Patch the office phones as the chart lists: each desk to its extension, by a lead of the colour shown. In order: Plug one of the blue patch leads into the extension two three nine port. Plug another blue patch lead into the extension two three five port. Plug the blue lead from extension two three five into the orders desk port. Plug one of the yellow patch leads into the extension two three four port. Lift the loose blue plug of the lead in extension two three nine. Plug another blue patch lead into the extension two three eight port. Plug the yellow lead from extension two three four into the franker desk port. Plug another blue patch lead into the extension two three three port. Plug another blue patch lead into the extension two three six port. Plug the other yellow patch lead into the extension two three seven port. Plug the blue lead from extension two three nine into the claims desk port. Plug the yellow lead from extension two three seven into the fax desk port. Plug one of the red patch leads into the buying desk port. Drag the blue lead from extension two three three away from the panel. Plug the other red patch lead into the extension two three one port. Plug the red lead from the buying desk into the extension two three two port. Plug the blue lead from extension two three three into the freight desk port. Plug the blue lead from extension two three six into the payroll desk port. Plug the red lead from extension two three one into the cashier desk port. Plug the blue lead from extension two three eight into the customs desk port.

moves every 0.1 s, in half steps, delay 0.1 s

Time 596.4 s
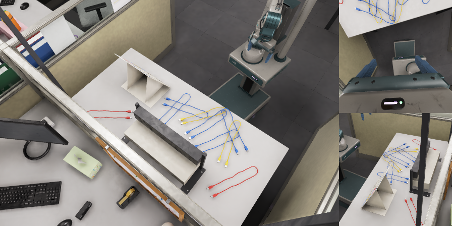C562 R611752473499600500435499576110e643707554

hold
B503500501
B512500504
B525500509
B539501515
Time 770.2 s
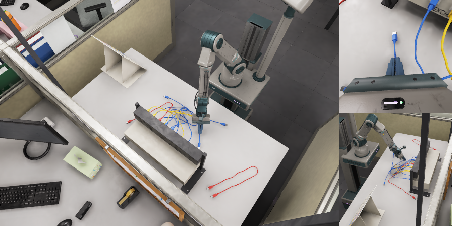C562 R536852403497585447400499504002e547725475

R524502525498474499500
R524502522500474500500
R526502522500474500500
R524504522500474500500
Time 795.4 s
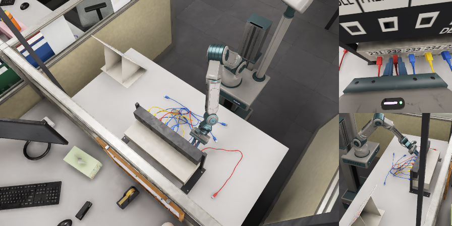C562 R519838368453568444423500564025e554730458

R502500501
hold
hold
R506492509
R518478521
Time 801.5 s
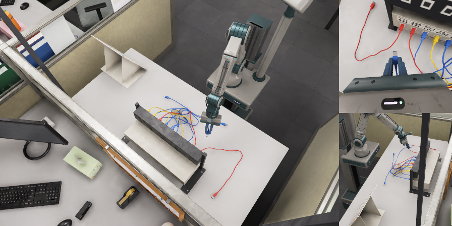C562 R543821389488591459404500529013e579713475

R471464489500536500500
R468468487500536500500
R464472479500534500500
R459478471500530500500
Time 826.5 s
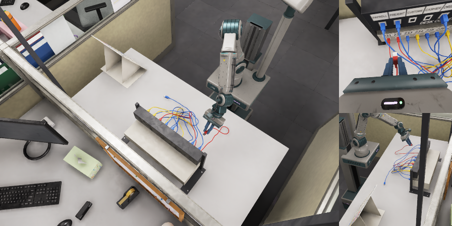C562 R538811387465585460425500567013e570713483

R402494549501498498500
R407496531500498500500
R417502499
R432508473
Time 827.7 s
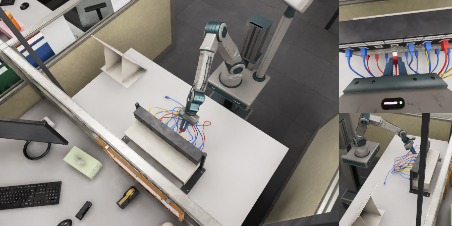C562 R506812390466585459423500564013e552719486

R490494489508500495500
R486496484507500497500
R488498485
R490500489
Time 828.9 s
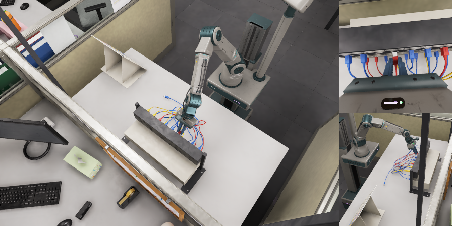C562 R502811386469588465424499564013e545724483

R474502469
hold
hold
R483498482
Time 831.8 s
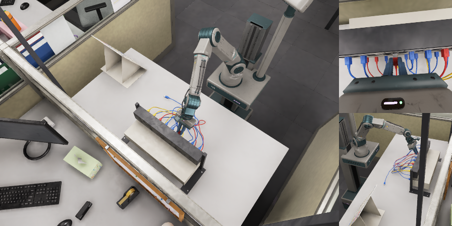C562 R502811385470590467424499564013e544725482

R475502472
hold
hold
R483500482
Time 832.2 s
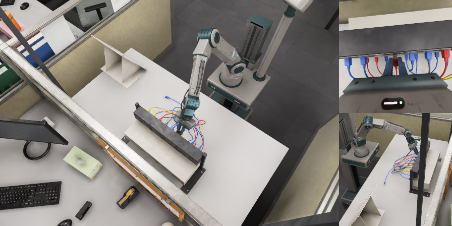C562 R501812385471590468423499564013e543726481

R489498488
R489496491
hold
R490496489
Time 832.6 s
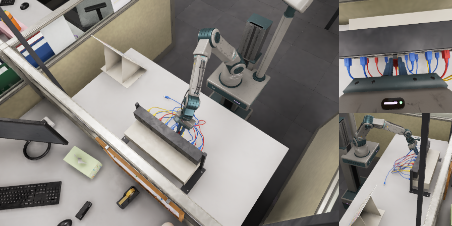C562 R501812385470589467423499564013e543725482

hold
R492496490
R498498499499500502500
R506500506500500500500
R510500511
R510500514
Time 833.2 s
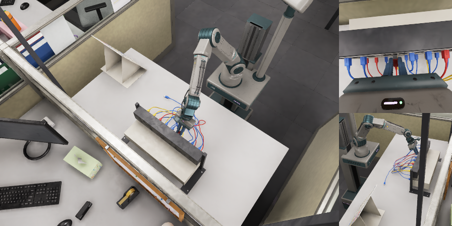C562 R501812385470589466423499564013e544725482

R506500509
hold
hold
R497498498
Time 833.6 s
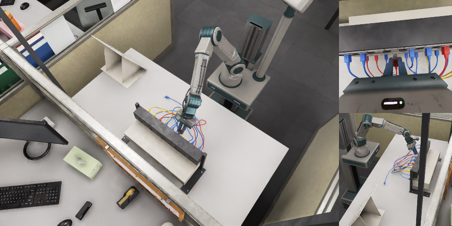C562 R503812387470589466423499564013e546723483

R493498496497498501500e493506503
R494498494e493506503
R496500495499500502500e494504501
R497500493
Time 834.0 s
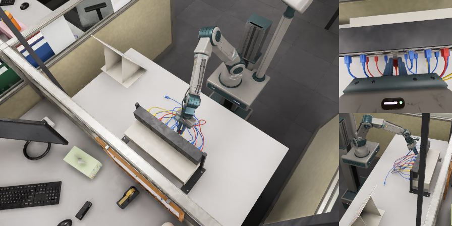C562 R502811386470589465423499564013e545724484

R495500492
R493500493
R493500493
R492498490
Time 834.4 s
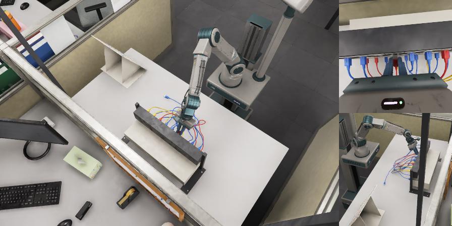C562 R501811385470589466423499564013e544725483

R488498485
R485500483
R481500478
R478502474
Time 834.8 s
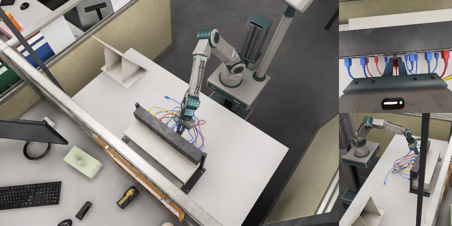C562 R501811385471590467423498564013e542726482

R475502472
R477500473
hold
R487492487
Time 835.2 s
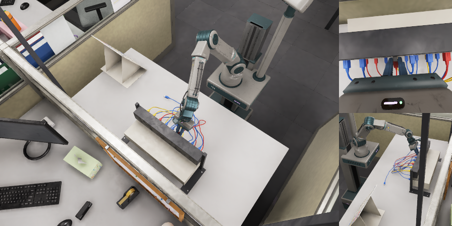C562 R500812383471590468423498564013e541728480

R493492493
hold
hold
hold
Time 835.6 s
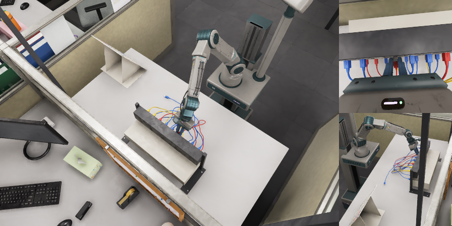C562 R500812383470589467423499564013e542727481

R508490510
R525484528
R547484545500498500500
R563484543502496497500
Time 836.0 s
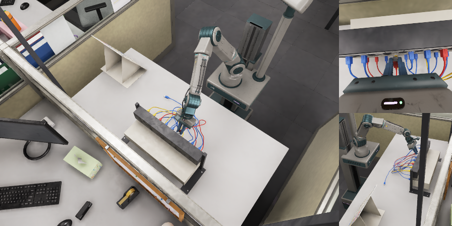C562 R503810387470589465423499564013e545724483

R579492517509492494500e528480516
R594498487514488490500
R604504464519486486500
R605508455519484486500
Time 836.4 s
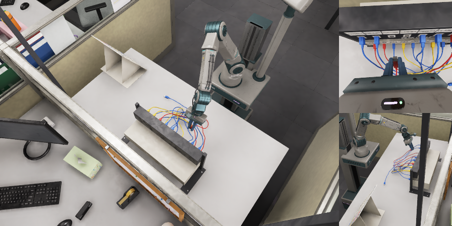C562 R520808388476592469419499559013e552719487

R605516455520484487500
R603524454520484487500e482532436
R598534454518484487500e481538429
R595540456518484487500e485542424
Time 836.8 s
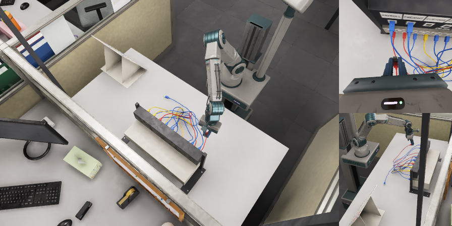C562 R542812379488597481413499549013e550723475

R592548459518486490500e492544419
R590554460518486490500e497550415
R586558462517486492500e502552416
R579560465514488493500
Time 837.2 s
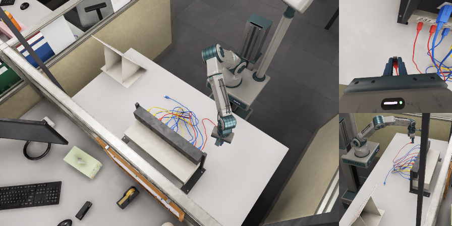C562 R560823370497600493408500540013e548733459

R559566474510490495500
R538568482508494495500
R517564492
R507558497
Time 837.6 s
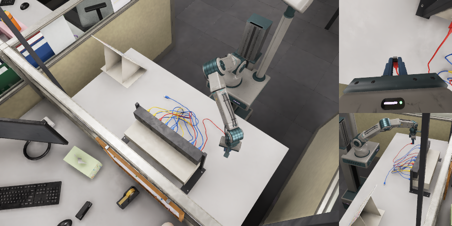C562 R571835366500600500406500534013e549743445

R500556500e492528483
R500556500e490530482
R500556500
R500554500
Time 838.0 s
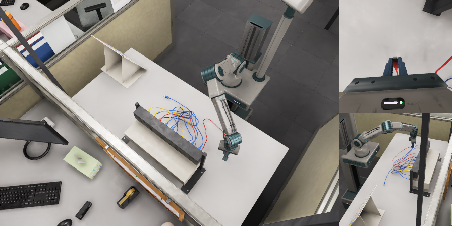C562 R572848365500600501406500534013e548749440

R500550500
R497544501
R500526500
R500510500
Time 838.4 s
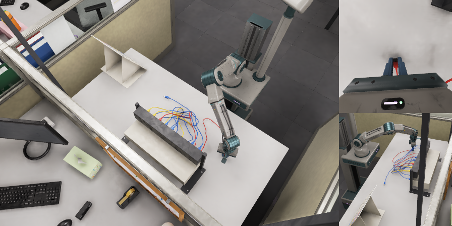C562 R572858365500600501406500534013e547753437

R500500500
hold
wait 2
R500500500500500500515
hold
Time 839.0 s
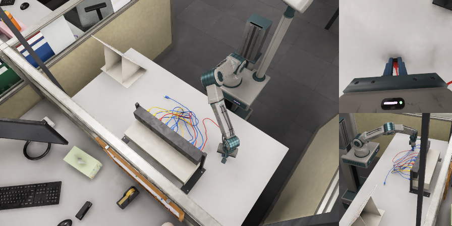C562 R572859365500600500406500534013e547754436

hold
hold
R499500502497498501500
R500500504485492505500
R500502507473488509500
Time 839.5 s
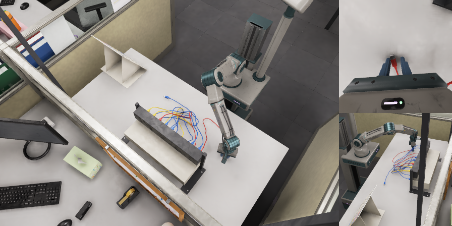C562 R572859365500600500406500534028e547754437

R502502511465486511500e511452531
R504502509465484511500
R502500511465484511500
R505500510469486508500
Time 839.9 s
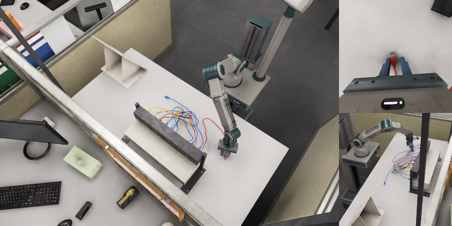C562 R572859366495598481403500526028e550745442

R505498508481490504500
hold
hold
R500500500
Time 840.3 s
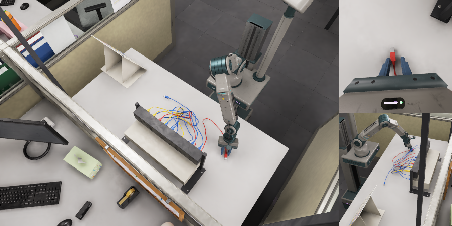C562 R573859368493593463401499517028e557738444

hold
R500500496
R503500488
R506500483
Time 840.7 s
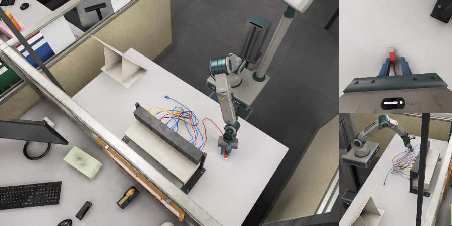C562 R573859368493593463401499517028e557738444

hold
hold
hold
R498500499500500500472
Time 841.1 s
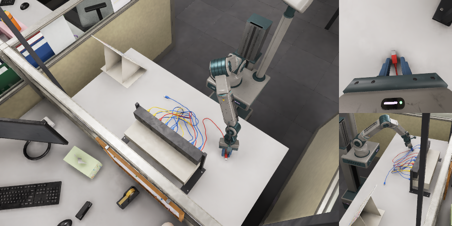C562 R574859366493593464401499517028e557739443

hold
R500500500
hold
hold
hold
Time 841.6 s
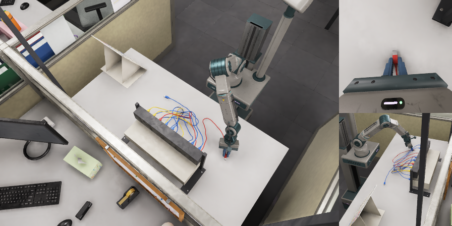C562 R573859366493593464401499517013e557739443

R500474500
R500446500
R499418502
R499404502e489466555
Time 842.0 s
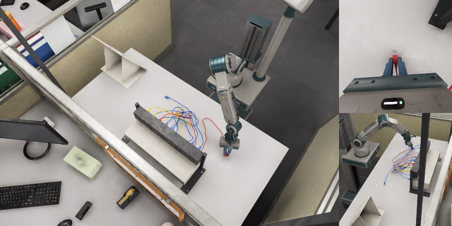C562 R573852366493593463401499517013e556737446

R492396505e489464562
R482400513500504500500e492462564
R460416529500510500500
R436436545500514500500
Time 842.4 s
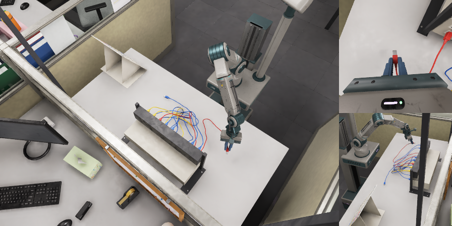C562 R571831367492593463402499519013e555729458

R417454559500518500500
R410462563500522500500
R407468564500522500500e497476572
R407468564501522498500
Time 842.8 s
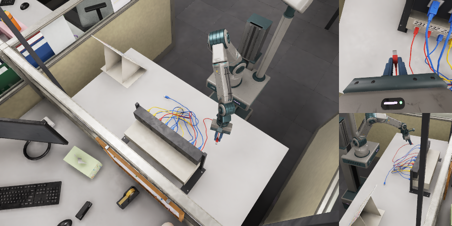C562 R554821379487593464405500532013e555721473

R404470565501522498500
R406468561500524500500
R406468561502524501500
R404470557502526501500e505492544
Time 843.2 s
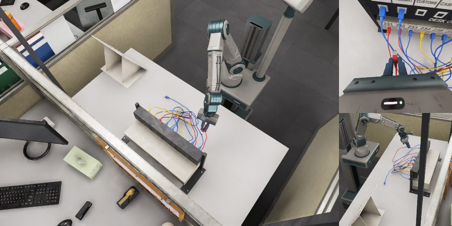C562 R535815392483593467412500547013e555717487

R403474537500526500500e488502526
R404484512500526500500e475512503
R418498483500520500500e458524480
R437508462
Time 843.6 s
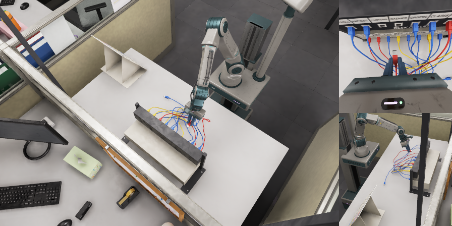C562 R515810399477593471422500562013e554717492

R454512454
R465512459
R482508476
R493502493
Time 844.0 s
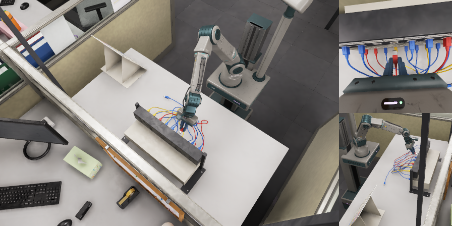C562 R506813390476593471423500564013e544724486

hold
hold
R496498495
R492498490
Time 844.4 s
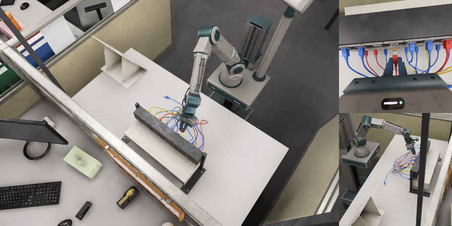C562 R505813390476593471423500564013e544724485

R489498488
R490500489
R492498490
R494500491
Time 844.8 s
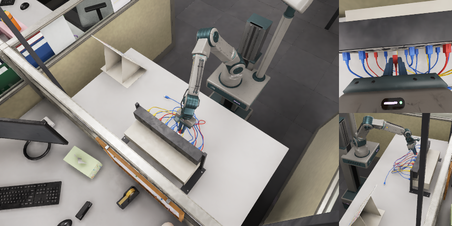C562 R503813388476593471423500564013e542726483

R494500491
R494500491
R492498490
R490496489
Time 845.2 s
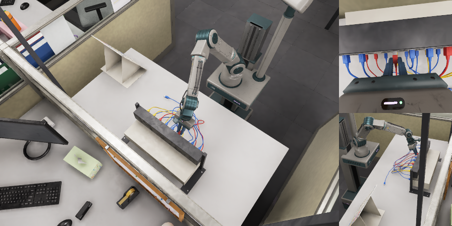C562 R502813386476593472423500564013e541727482

R489498488
R489498488
R488498485
R485500483
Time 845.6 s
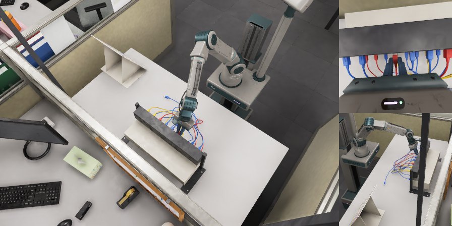C562 R501813385477593473423500564013e540729481

hold
hold
R496498495
R500498500
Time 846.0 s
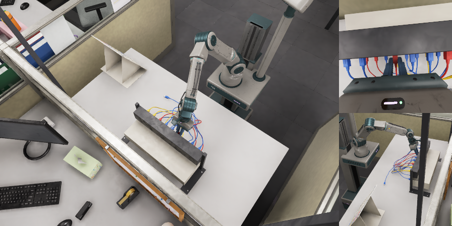C562 R501813384477593473423500564013e539729480

R501498503
hold
hold
R502496501500502500515
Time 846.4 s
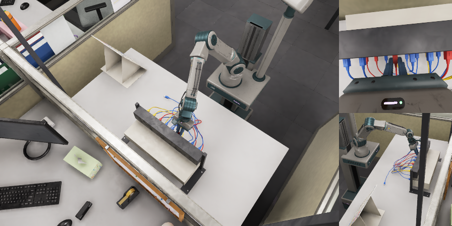C562 R501813384476593471423500564013e540728480

hold
R502498501
hold
hold
hold
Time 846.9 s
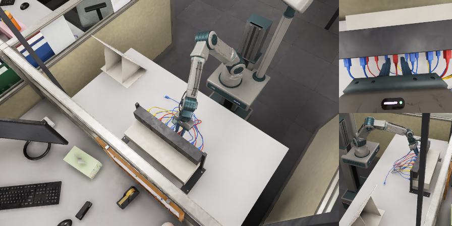C562 R501812384476593472424500565028e540728480

R502498504
R512486515
R523472531e523474531
R528466553499506502500e539462546
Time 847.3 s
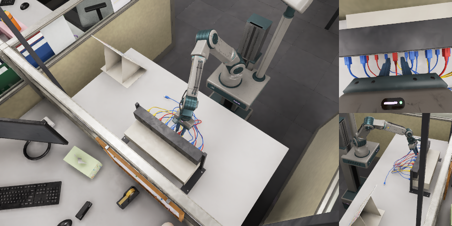C562 R502811386476593472424500565028e541727482

R524472570499514502500
R506492580499524502500
R486514581498532503500
R472528584498538503500
